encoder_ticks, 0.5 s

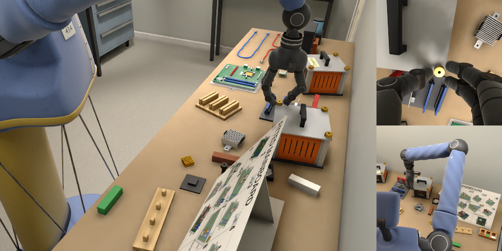R joints 119 20 -127 98 -60 22 -1, 799 -85 138, 0 0 -100, -97 23 0, 20, tips 0 -22 177, 15 20 178, -15 21 178. Torso joints 649. Base. Camera 463 -979 662, 4 82 -57, 100 -4 1
3398,2279,604,3169,1362,2303,2032,20,0,-22,177,15,20,178,-15,21,178,649,0,0,2048

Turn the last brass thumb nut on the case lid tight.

3455,2233,506,3182,1466,2342,1405,21,0,-22,177,15,21,178,-15,20,178,648,0,0,2048
